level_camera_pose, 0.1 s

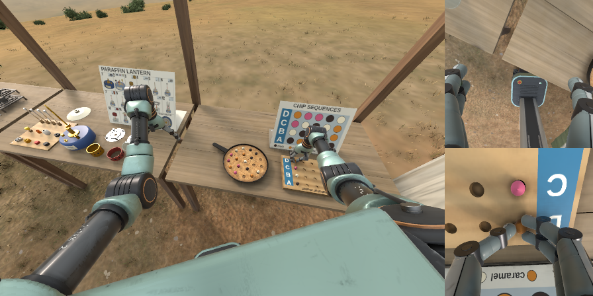R 444 754 488, 0 100 0, -98 0 18, 6, tips 0 -12 145, 12 11 146, -12 11 146. L -282 526 447, 0 100 0, 97 0 24, 126, tips 0 75 145, 12 -74 147, -12 -74 147. Base. Camera 793, 0 79 61, 100 0 0
R611688372500600500402500518006t500500500i500500500m500500500 L429632362500600500597500524126t500500500i500500500m500500500 B500500500

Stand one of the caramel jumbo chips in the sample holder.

R611689372500600500402500518011t500497500i500503500m500503500
